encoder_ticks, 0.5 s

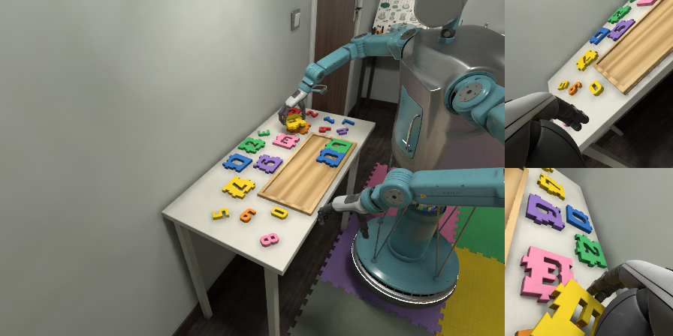R joints 64 69 -72 110 57 -45 25, 519 -301 65, 0 0 -100, 92 39 0, 85, tips 15 -3 124, 21 97 126, 4 97 125. L joints 51 98 -64 124 80 -30 1, 409 381 104, 0 1 -100, -88 48 0, 96, tips 15 12 123, 21 -106 124, 4 -106 125. Torso joints 235. Base. Camera 577 973 766, 9 -79 -61, -100 -7 -7
2781,2828,1234,3295,2698,1540,2335,85,15,-3,124,21,97,126,4,97,125,2625,3161,1322,3456,2961,1706,2064,96,15,12,123,21,-106,124,4,-106,125,235,0,0,2048

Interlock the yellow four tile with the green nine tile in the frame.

2672,2690,1255,3556,2300,1054,3000,82,15,0,124,21,95,125,4,96,125,2625,3161,1322,3456,2961,1706,2064,96,15,12,123,21,-106,124,4,-106,125,235,0,0,2048
